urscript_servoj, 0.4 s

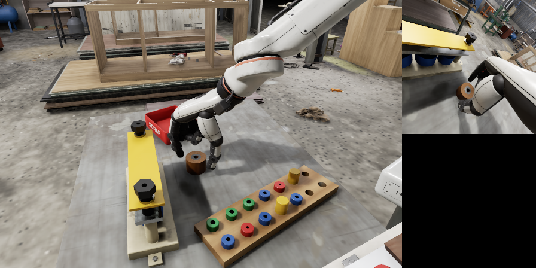R joints 36 18 113 -57 27 66, 523 -398 887, 0 0 -100, 40 -92 0, 47, tips 21 20 176, 21 113 178, 9 62 105, -14 57 93, -30 56 84. Torso joints 477. Base. Camera 815 68 1284, -48 -71 -52, -83 56 -1
servoj([0.6327, 0.3202, 1.9745, -0.9864, 0.4662, 1.1456])
rq_move(168)
set_thumb([0.021, 0.020, 0.176])
set_index([0.021, 0.113, 0.178])
set_middle([0.009, 0.062, 0.105])
set_ring([-0.014, 0.057, 0.093])
set_little([-0.030, 0.056, 0.084])
set_torso([0.477])
set_base([0.000, 0.000, 0.0000])

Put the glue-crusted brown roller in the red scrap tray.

servoj([0.6320, 0.3207, 1.9747, -0.9904, 0.4664, 1.1500])
rq_move(187)
set_thumb([0.021, 0.028, 0.176])
set_index([0.021, 0.106, 0.178])
set_base([0.000, 0.000, 0.0001])
